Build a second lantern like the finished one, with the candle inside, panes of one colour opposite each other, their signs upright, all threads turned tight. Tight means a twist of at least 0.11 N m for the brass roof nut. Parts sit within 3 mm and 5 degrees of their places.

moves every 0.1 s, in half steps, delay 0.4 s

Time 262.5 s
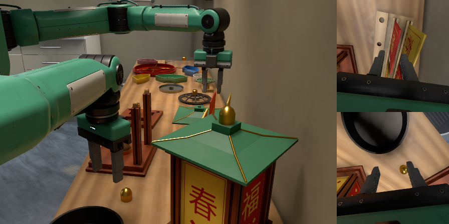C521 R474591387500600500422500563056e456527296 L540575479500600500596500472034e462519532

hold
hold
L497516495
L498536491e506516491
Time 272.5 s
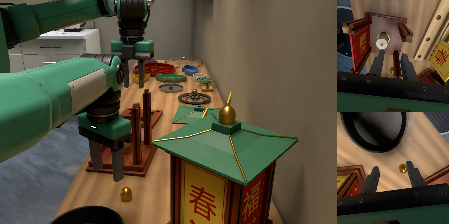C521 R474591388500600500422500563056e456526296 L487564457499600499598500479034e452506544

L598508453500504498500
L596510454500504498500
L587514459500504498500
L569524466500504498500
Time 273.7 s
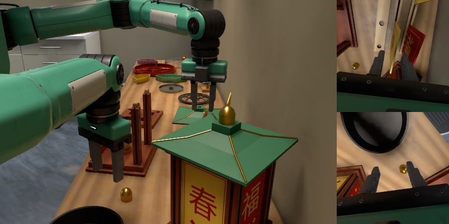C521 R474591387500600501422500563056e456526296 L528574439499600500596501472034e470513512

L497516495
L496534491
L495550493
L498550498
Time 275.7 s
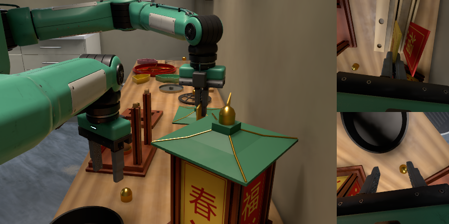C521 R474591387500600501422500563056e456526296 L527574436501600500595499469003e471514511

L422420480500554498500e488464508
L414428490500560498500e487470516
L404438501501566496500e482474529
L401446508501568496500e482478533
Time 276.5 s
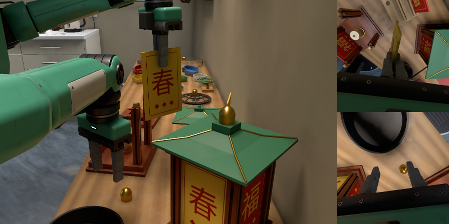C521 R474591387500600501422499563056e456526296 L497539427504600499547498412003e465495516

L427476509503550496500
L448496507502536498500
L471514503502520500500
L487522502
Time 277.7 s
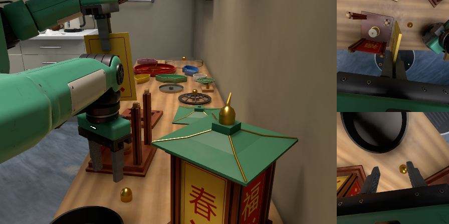C521 R474591387500600501422500563056e456526296 L470532431507600499483500401003e462493523

L490516521
L497520508e498510510
L498524500e501510504
L498522500e502510502
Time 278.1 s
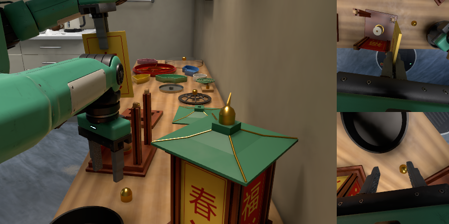C521 R474591388500600500422500563056e456526296 L467533438508600498483500401003e458495530

L496520499
L498516500
L498514500
L498510502
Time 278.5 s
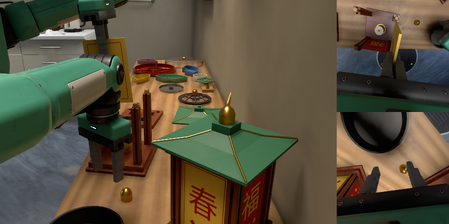C521 R474591387500600501422499563056e456526296 L466538439507600499483500401003e458497532

L498506502
hold
hold
hold
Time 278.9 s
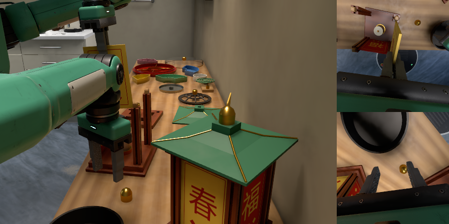C521 R474591387500600501422500563056e456526296 L466541439507600499483500401003e459498532

L502514498501500504500
L508532499502502509500
L511546498502502511500
L511552498500500510500
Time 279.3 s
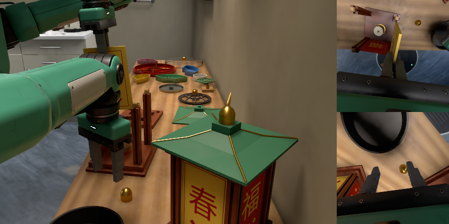C521 R474591387500600501422500563056e456526296 L466541439507600499483500401003e459499532

L504562501
L498570502e506538503
L496568501e504532503
L498560502e504532501
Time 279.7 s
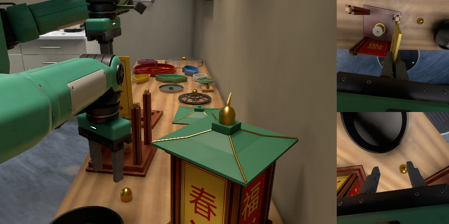C521 R474591387500600501422500563056e456526296 L469550438500600500483500402003e461505531

L498544502e502524500
L498528502500500500500e502518500
L498512502e502512500
Le500500498
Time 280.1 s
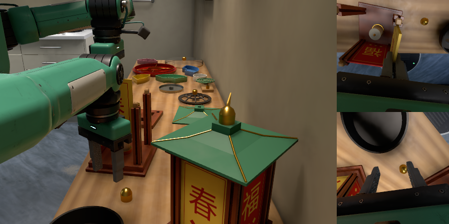C521 R474591387500600501422500563056e456526296 L469564439499600500483500401003e462512532

hold
L498498500
L498500500500500500509
L498514502
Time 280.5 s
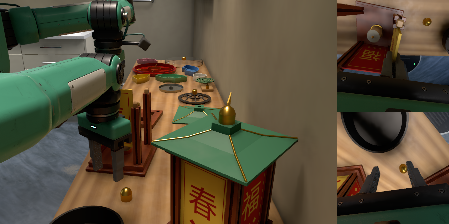C521 R474591387500600501422500563056e456526296 L468568439499600500483500401003e462514532

L498526502
L498538502
L498542500
L498540500
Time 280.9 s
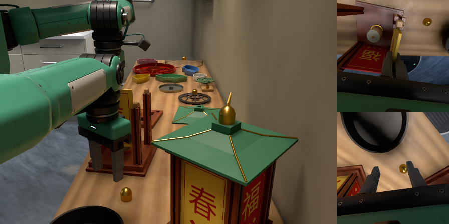C521 R474591387500600501422500563056e456527296 L469569439499600500483500401004e462514532

L498534500
L498526502
L498516502
L500506502
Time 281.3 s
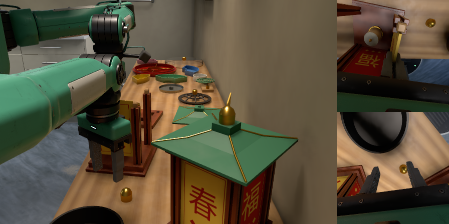C521 R474591387500600500422500563056e456527296 L468578439499600500483500401004e463519532

hold
L498504500500500500509
L498504500
hold
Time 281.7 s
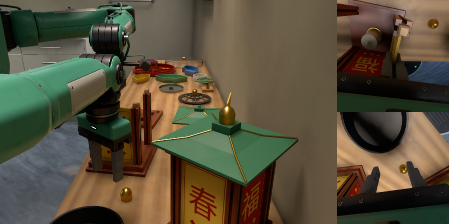C521 R474591387500600501422500563056e456526296 L468581439499600500483500401004e463521532

hold
hold
L498498500
hold
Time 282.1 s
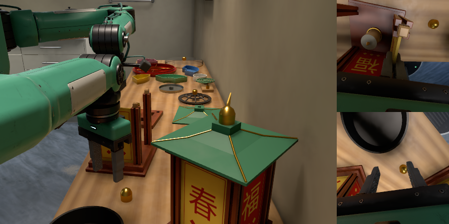C521 R474591387500600501422500563056e456527296 L468582439499600500483500401004e463521532

hold
L498498502
L498498502500500500520
hold
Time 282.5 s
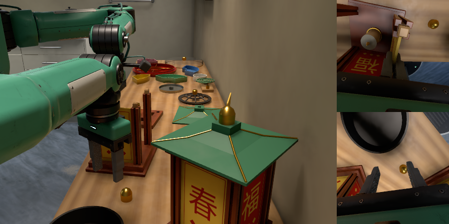C521 R474591387500600500422500563056e456527296 L468582439499600500483500401004e463522531

hold
hold
L500488500
L502462500500498500500
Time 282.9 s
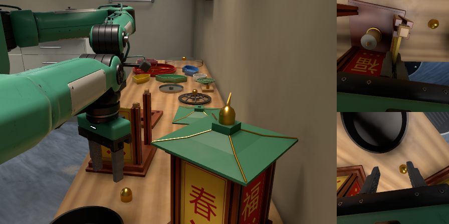C521 R474591387500600501422500563056e456527296 L468582439499600500483500401024e463522532

L512434500500492500510
L535418498500478498500
L558416496500464498500
L576422496500454500500e503456484
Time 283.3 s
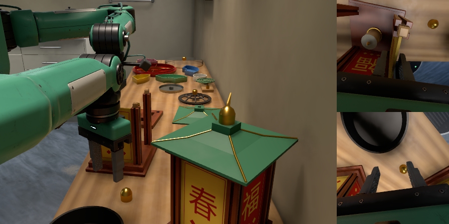C521 R474591387500600500422500563056e456527296 L469579439499600500483500401024e463520532

L590436496500446500500
L602462496500438500500
L611488496498434500500
L613510494498434498500e519504461
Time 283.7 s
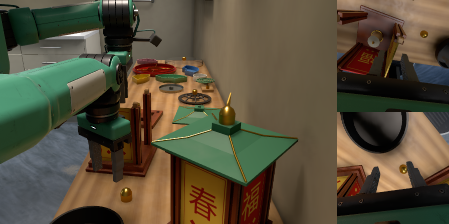C521 R474591387500600500422500563056e456527296 L480562438500600500506500400034e463511530

L613524494500434498500e523508451
L613528494500432498500e524512445
L611530496500432498500e525516440
L613530496500434498500e524520433
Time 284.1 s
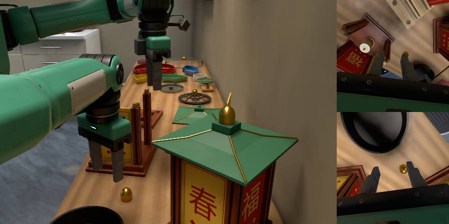C521 R474591387500600500422500563056e456527296 L502559437499600499549500413034e466509523

L607532495500438498500e523520427
L588538496500448498500
L562540497500462498500
L531538499500480498500
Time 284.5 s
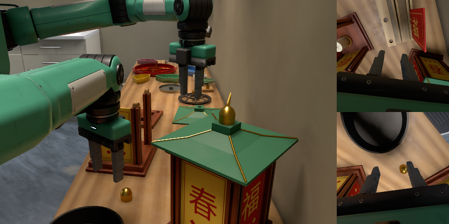C521 R474591387500600500422500563056e456526296 L526565436499600500584501446034e471512511

L510528502
L500516502
hold
hold
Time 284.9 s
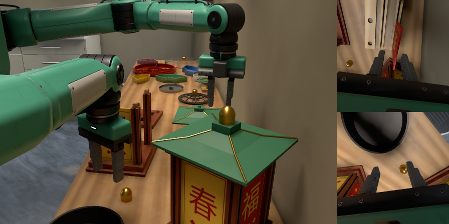C521 R474591387500600501422499563056e456526296 L540572435499600500596501472034e474516501

L497516495
L496536491
L498552491
L498550498e501524492
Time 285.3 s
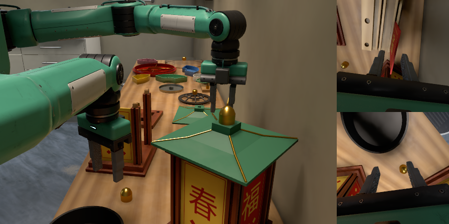C521 R474591387500600501422500563056e456526296 L540575435500600500596500472034e474517501

L498538502
L497522504500500498466
L498510502
L498504502
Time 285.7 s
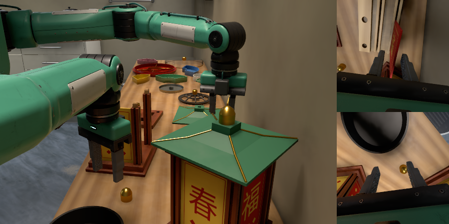C521 R474591387500600501422499563056e456526296 L540584433500600500596501472034e474522500

hold
hold
hold
hold
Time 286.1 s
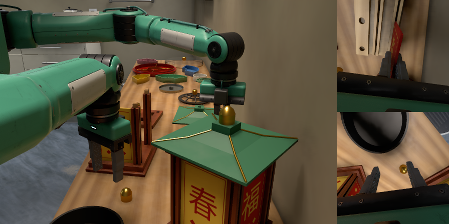C521 R474591387500600501422500563056e456526296 L540587434500600500596500472003e474523500

hold
L498470502498500500500
L496438501
L487406506500498500500
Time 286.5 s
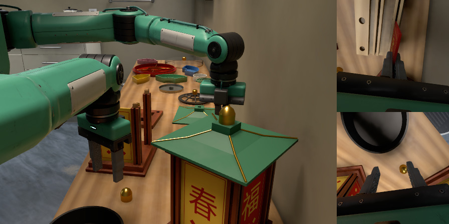C521 R474591387500600501422500563056e456526296 L540587434500600501596500472003e474523500

L472394509e493446515
L450396519502496498500e485444540
L432408528502496498500e480448553
L421418534504496501500e475452558
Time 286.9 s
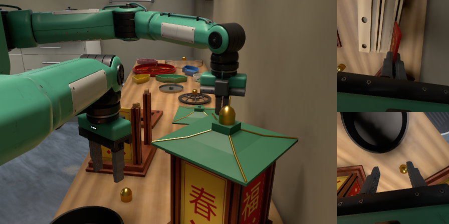C521 R474591387500600501422499563056e456526296 L540577434500600500596500473003e474519501

L416418536504494501500
L417420534504494501500
L417420534504494501500
L419422534504494501500
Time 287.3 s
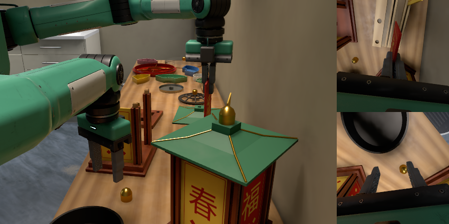C521 R474591387500600501422499563056e456527296 L528557439501600502597499475003e469507512

L419422532504494501500e468460541
L423426531504496501500e469460535
L428434528504496501500e466452530
L443462522e467456524
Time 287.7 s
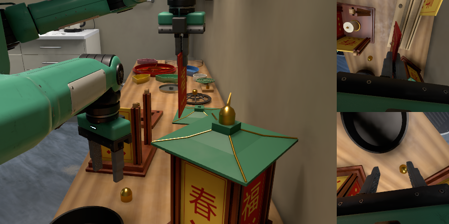C521 R474591387500600501422499563056e456527296 L511541446502600505598499479003e463498523

L458490517502496500500e476474520
L476514510e492500513
L491524504e501510506
L498520502
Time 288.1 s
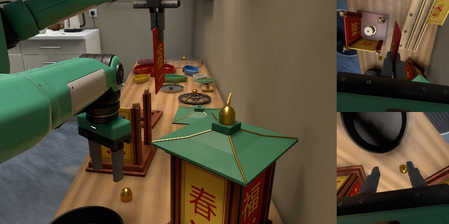C521 R474591387500600501422500563056e456527296 L497528452502600507598499482003e455489531

L498506500
hold
hold
hold
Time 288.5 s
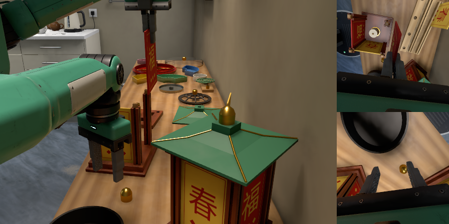C521 R474591387500600500422499563056e456527296 L494532453501600508599500483003e454489533

L479496492
L462496483
L457500480
L464506483
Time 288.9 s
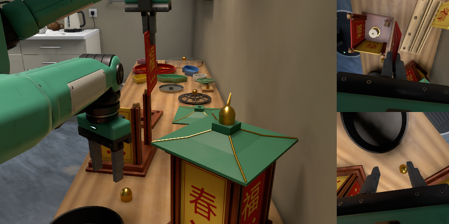C521 R474591387500600500422500563056e456527296 L494532453502600508599500483003e454489533

L477514492
L490520498
L498524502
L498524500
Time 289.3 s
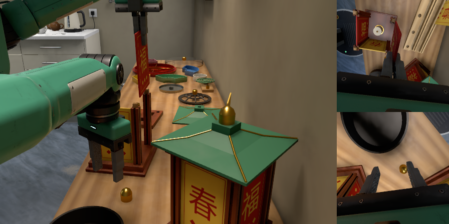C521 R474591387500600501422500563056e456527296 L487533449502600508599499483003e454488532

L498516500
L500508500
L500506500
L500508500
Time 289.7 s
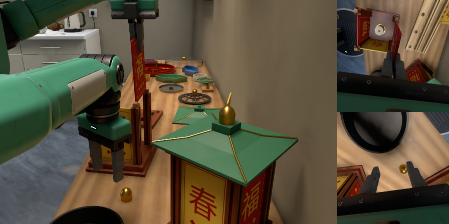C521 R474591387500600500422500563056e456527296 L486538449502600508599500483003e455490533

L498508500
L498508502
hold
hold
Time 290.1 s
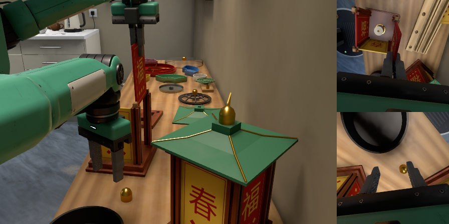C521 R474591387500600501422500563056e456527296 L486540449502600508599500483003e455492533

hold
L499514504496500501500e498510510
L500532510491502502500e494520521
L499548514489502502500
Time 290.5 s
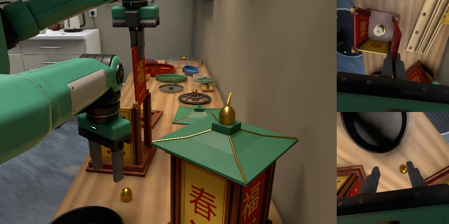C521 R474591387500600500422500563056e456527296 L486541449502600508599500483003e455492533

L500552512489500502500
L499562508494500501500
L497570504
L496570499
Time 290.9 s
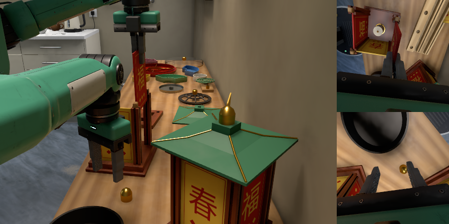C521 R474591387500600501422500563056e456527296 L487547451500600503598500482003e454496537

L498562500
L498544502e504516501
L496526501
L496510499
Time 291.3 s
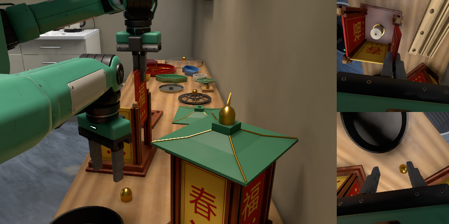C521 R474591387500600500422500563056e456527296 L487561451500600500598500482003e455504539

hold
hold
hold
L498512500500500500509
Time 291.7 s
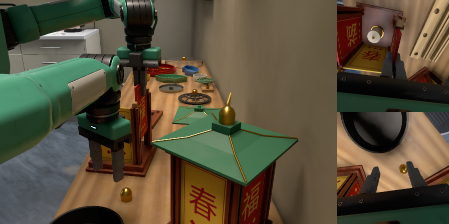C521 R474591387500600500422500563056e456527296 L486568452500600500598500482003e456506540

L498526498
L498538498
L498542500
L498540500
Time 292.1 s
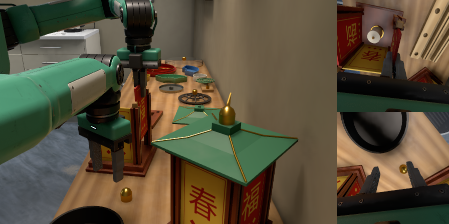C521 R474591387500600500422500563056e456527296 L486569451500600500598500482003e456507539

L498534502
L498524502
L498516500
L498508500
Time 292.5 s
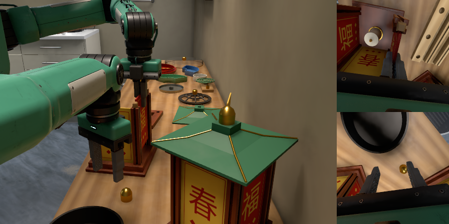C521 R474591387500600500422500563056e456527296 L486578451500600500598500482004e457512539

L498502500500500500509
hold
hold
hold
